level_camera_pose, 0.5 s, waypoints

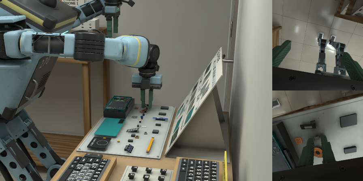R 49 529 1548, 0 100 0, 98 0 -19, 17. L -103 300 1893, 0 100 0, -17 0 -98, 110. Base. Camera 1405, 0 29 96, 100 -1 0
R512632637500600500598500481017 L474575723500600500483500402110 B500500500

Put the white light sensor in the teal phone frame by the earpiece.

R512631637500600500598500481005
